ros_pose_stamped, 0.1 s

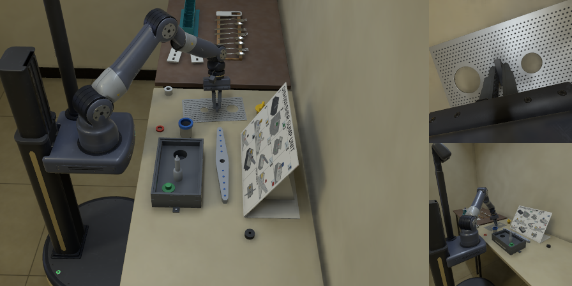R 496 283 21, 4 -36 -93, -99 -11 0, 9. Base. Camera 482 -1328 1332, 0 73 -69, 100 1 2
pose: {position: {x: 0.4956, y: 0.2835, z: 0.0215}, orientation: {x: 0.731, y: -0.657, z: 0.138, w: 0.123}}
gripper: {position: 0.0092}
base: {forward: 0.0000, left: 0.0000, turn_left: 0.000}

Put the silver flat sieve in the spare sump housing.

pose: {position: {x: 0.4960, y: 0.2832, z: 0.0330}, orientation: {x: 0.737, y: -0.650, z: 0.139, w: 0.122}}
gripper: {position: 0.0000}
base: {forward: -0.0001, left: 0.0000, turn_left: 0.000}
